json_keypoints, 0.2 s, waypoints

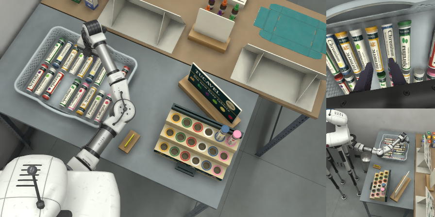R 856 -46 965, -4 15 -99, -36 -92 -12, 34. Base. Camera 7 -262 2494, 37 -7 -93, -1 -100 7
{"arm": {"points": [861.6, -63.2, 1083.2, 866.2, -20.8, 967.9, 846.5, -70.7, 961.4]}, "base": [0.0, 0.0, 0.000]}

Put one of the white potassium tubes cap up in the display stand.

{"arm": {"points": [904.3, -21.6, 1068.7, 904.4, 13.5, 950.8, 882.3, -35.8, 948.5]}}
